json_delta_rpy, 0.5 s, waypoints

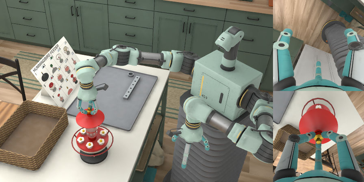R 599 -339 309, 0 0 -100, 73 69 0, 19, tips 0 -18 145, 15 9 145, -15 8 145. L 429 143 324, 0 0 -100, 0 -100 0, 142, tips 0 82 147, 71 -41 147, -71 -41 147. Base. Camera 1185 680 1362, -51 -59 -63, -76 65 1

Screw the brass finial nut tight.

{"right": {"position": {"x": 0.0, "y": -0.1, "z": 0.5}, "rotation": {"roll": 0.0, "pitch": 0.1, "yaw": 6.1}, "grip": 0.20, "thumb": {"thumb_x": 0.0, "thumb_y": -6.1, "thumb_z": 0.6}, "index": {"index_x": 5.1, "index_y": 2.7, "index_z": 0.6}, "middle": {"middle_x": -3.6, "middle_y": 2.4, "middle_z": 0.4}}, "left": {"position": {"x": 0.0, "y": 0.2, "z": -0.1}, "rotation": {"roll": 0.0, "pitch": -0.1, "yaw": 0.0}}, "base": {"forward": 0.0, "left": 0.1, "turn_left": 0.0}}
